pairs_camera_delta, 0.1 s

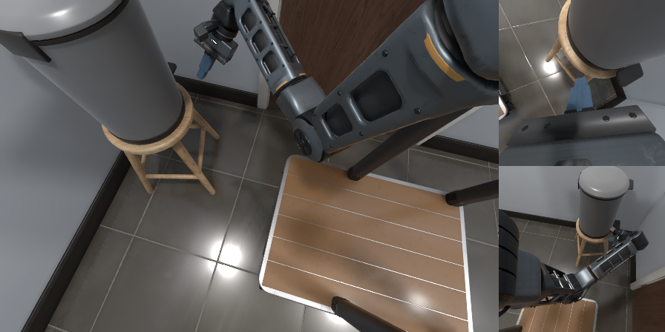R -136 -271 620, -53 51 68, -79 -58 -18, 0. Camera 1028, 0 -36 -93

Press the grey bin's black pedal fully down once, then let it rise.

position x=-22 y=-39 z=+17 rotation rx=-5.5 ry=+4.0 rz=+6.0
